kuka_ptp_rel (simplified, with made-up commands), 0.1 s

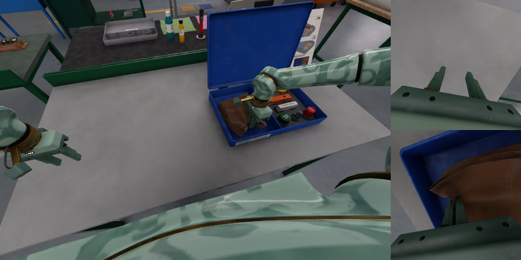R joints 99 59 -125 103 -112 76 -70, 402 -345 46, -14 0 -99, 99 2 -14, 4. L joints 115 70 -126 122 -118 83 -152, 382 332 135, 1 -1 -100, -1 100 -1, 48. Torso joints 354. Base. Head -15 58. Camera 127 -18 556, 51 -14 -85, -26 -97 0

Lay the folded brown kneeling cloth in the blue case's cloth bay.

R: PTP_REL {A1 0.00, A2 -0.20, A3 0.06, A4 -0.48, A5 0.57, A6 0.31, A7 -0.62}
R: GRIP(29.6)
